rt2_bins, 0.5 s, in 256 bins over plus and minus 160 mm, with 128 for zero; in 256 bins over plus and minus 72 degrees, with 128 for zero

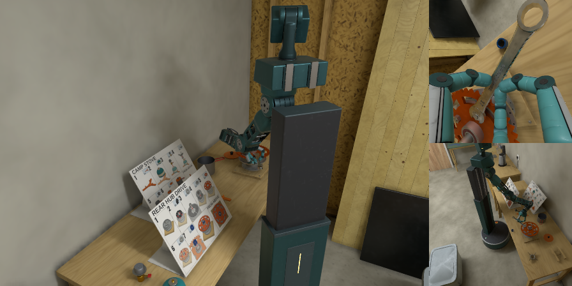R 504 -127 137, -15 -47 -87, 31 81 -49, 9, tips 0 -24 138, 6 3 135, -7 4 136. Base. Camera -939 556 996, 87 -26 -42, -30 -95 -2

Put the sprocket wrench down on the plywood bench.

0 125 126 128 128 128 131 255 128 128 128 128 128 128 128 128 128 128 128 128
